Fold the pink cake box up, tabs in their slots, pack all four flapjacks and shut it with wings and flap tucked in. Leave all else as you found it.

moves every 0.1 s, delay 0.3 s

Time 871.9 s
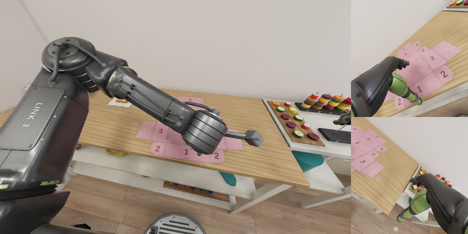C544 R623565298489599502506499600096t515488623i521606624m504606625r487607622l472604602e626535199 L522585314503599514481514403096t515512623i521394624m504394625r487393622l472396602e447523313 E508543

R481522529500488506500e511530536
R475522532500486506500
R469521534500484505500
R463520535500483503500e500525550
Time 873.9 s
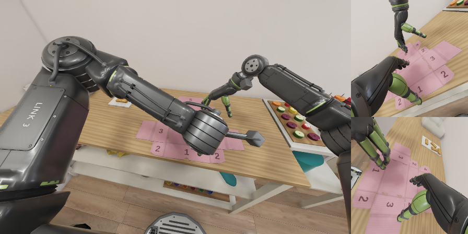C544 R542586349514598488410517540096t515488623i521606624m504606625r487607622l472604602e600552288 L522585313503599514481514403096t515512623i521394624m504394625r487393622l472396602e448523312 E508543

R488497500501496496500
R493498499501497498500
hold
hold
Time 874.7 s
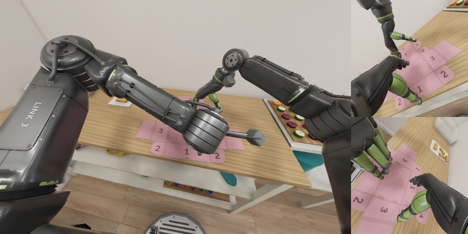C544 R534584350523597493408524530096t515488623i521606624m504606625r487607622l472604602e592547293 L522584313503599514481514403096t515512623i521394624m504394625r487393622l472396602e448522312 E508543

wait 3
Lm500501500
Li498500500m500515500r500508501l500502501
R499499499 Li496500500m500547485r500538496l502520507
Li495500500m501555465r502563471l505551498
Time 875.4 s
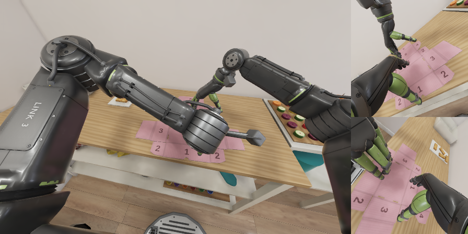C544 R534584350523597493408524530096t515488623i521606624m504606625r487607622l472604602e593547292 L522584313503599514481514403096t515512623i521394624m504394625r487393622l472396602e448522312 E508543

Lm502541453r502553450l507562471
Li498500500m502517465r502525452l505540452
Lr501504474l502514463
Ll500500486
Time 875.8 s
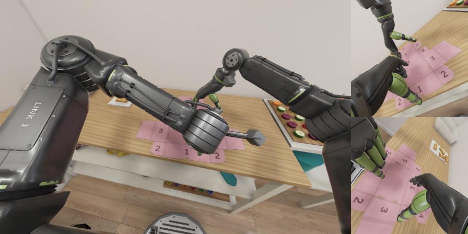C544 R534584350523597493408524530096t515488623i521606624m504606625r487607622l472604602e593547292 L522584313503599514481514403073t515512623i516395624m505452592r489456594l477448599e448522312 E508543

Lr500500498l501500498
R499506499t500511501i500489501m500488500r500488500l500491504 L499506499501500500500t500489501i500511501m500500499r500500498l500499496
R498519500 L499519499502500500500
R499533500500501500500t500514501i500487500m500488500r500489500l500493503 L499532499503500499500t500487500i500513500
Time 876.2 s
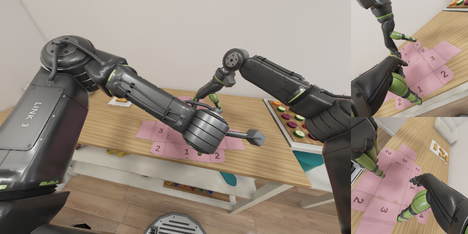C544 R534584350523597493408524530096t515488623i521606624m504606625r487607622l472604602e593547292 L522584313503599514481514403072t515512623i515394624m506457575r490460568l479462563e448522312 E508543

R499542500t500512500i500489500m500488500r500489500l501493503 L499540499505500499500t500490496i500513489e516520507
R499541500t500512500i500488500m500488500r500488500l501486503 L499540498507500499500t500488490i500513486e520520506
R499533499t500512500i500488500m500488500r500488500l500488502 L500534497507500498500t500493492i500504493e519520504
R500522498t500511500i500490500m500489500r500489500 L499522497505500499500t500498495i500501495
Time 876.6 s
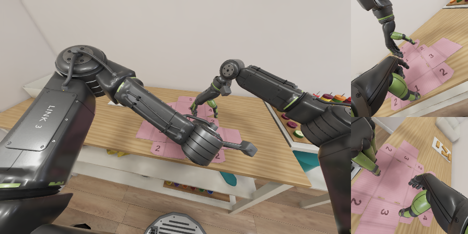C544 R534598351523597492408524531072t515504625i521589625m504591625r488592622l472594607e593554292 L522597313503598518481518404047t515497623i515413623m506456574r490460566l478461559e452529314 E508543

R499509499t500510499i500495499m500497499r500494500l500496500 L499509499503500500500t500497495i500500499
R499500499t500501500i500497500m500496500r500496500l500495500 Lt500493499i500507498m500500499r500500499
Rt500504500i500496500 Lt500499497i500501498m499500500r500499500
Rt501519496i500488498m500492499l500498500 L499498499t500497500i500503499m500500499r500499500
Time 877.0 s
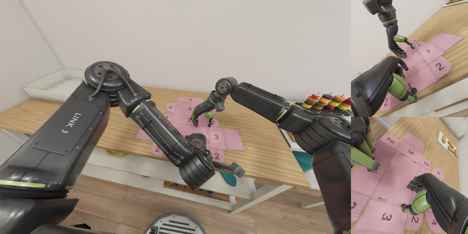C544 R534609351523597492408524531044t515518624i521576625m504577625r488578622l472582609e594560292 L522608313505597526481526405036t515489615i516419612m506456574r490460566l478461559e458536315 E508543

Rt500506499i500497500m500498500 Lt500491498i501508498m500500497r500500498l501499498
Rt500495500i500504500m500501500 Lt500500499i500500499m500500501r500501500l501500500
Ri500507501 L499498499t500496498i500503498m500500499r500500499l501500499
Rt500493501 Lt500506497i499493500m500500502r500500501l500500501
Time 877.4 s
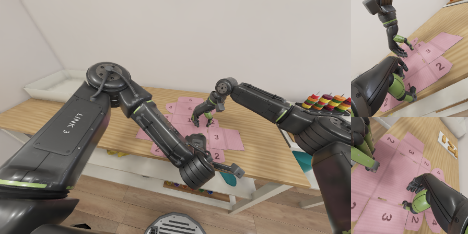C544 R534609351523597492408524531025t516530622i521568624m504572625r488576622l472578609e594560292 L522608313505597526481526405028t515483613i516424611m506456573r490459565l478461559e458536315 E508543

Lr500500501l500500501
Lt500505499
hold
R499501499 L499501499
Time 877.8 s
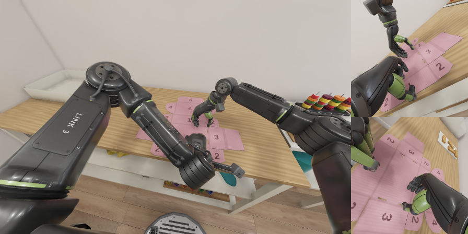C544 R534609351523597492408524531041t515519624i521575625m504575625r488576622l472578609e594560292 L522608313505597526481526405031t515485609i515421610m506457574r490460565l479461559e458536315 E508543

R498509499 L499508503
R497518499 L498516508
R497520499 L498520509
R498517499 L498520507
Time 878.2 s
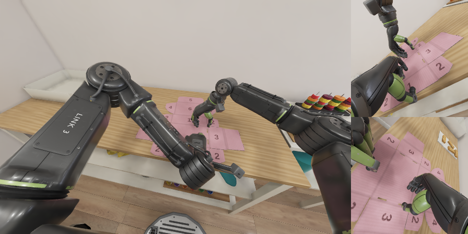C544 R534610351523597492408524531041t515519624i521575625m504575625r488576622l472578609e594561292 L522609314505597526481526405034t515487610i515420610m506456574r490460566l479461559e458537316 E508543

R499514499 L499517504
R500512499 L499513500
R501511498i500502501 L500507499e500511501
R502510498500500499500m500502501 L500503500
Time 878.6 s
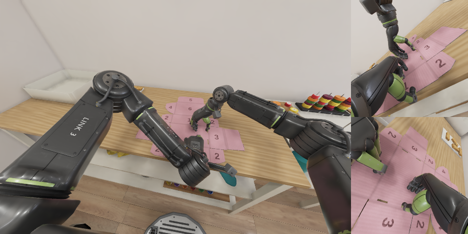C544 R533617351522597493408523531040t515519624i521573625m504574625r488576622l472578609e593565292 L522618317504597526481526405034t515487610i515420610m506456574r490460566l479461559e458543317 E508543

Ri500505502m500503501
Ri500507502
Ri500508502m500504502
Ri500509502m500505502
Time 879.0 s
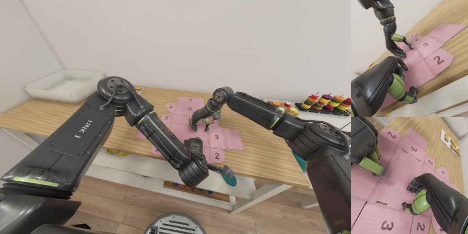C544 R532618352520598494407521531038t515519624i521571624m504573625r488576622l472578609e593565292 L522620318505597526481526405034t515487609i515420610m506456574r490460566l479461559e458545318 E508543

Ri500510502
R503510498i500510502 L500500501
Ri500511502m499505502
Ri500512502m499505502
Rm499506501
Ri501513501
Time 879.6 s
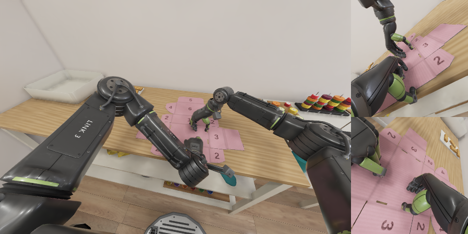C544 R533618352520598494407521531039t515519624i521571625m504574625r488576622l472578609e593566292 L522620318505597526481526405034t515487609i515420610m506456574r490460566l479461559e458545318 E508543

Ri501513501 L499501500
Ri501514501 L499502500
Ri500514501m500505502
Ri500515501
Rm500504502
Ri500516501
hold
Ri500517501 L499502497
L498503490
L498503488
Ri500518501 Lt501503501
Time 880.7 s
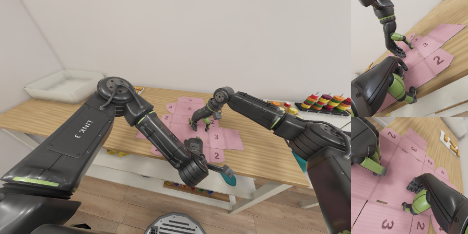C544 R533618352520598494407521531041t515519624i521573625m504576625r488576622l472578609e593566292 L522620318505597526481526405032t515485609i515420610m506456574r490460566l479461559e458546318 E508543

hold
Ri500519500m500503502 L499500503
L500500505
Ri500520500 L500501506t500502501
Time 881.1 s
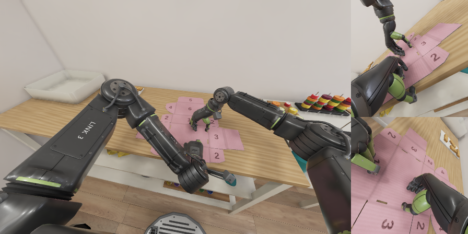C544 R533617352520598494407521531041t515519624i521573625m504576625r488576622l472578609e593565292 L521621315505597526481526405033t515486609i515420610m506456574r490460566l479461559e459547318 E508543

L500501507
Ri500518501 L500501508
Rm500502502 L499501507
Ri500518501 L499501504t500500501
